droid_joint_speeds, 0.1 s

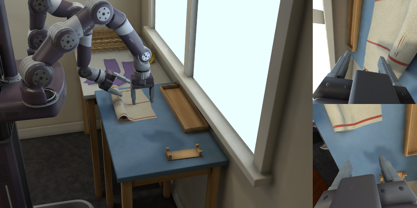R joints -18 45 4 97 0 33 -72, 475 -50 157, 1 0 -100, 100 1 1, 70. L joints 4 6 95 83 -2 -63 -91, 426 205 95, 85 2 -53, -53 0 -85, 72. Torso joints 812. Base. Camera 199 -1507 989, 20 84 -50, 98 -22 1

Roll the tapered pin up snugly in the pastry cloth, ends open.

[0.00, 0.02, -0.09, 0.09, 0.00, -0.02, 0.01, 0.25, -0.11, 0.81, 0.00, -0.19, 0.07, -1.34, -0.01, 0.24, -0.003, 0.000, 0.000, 0.00]
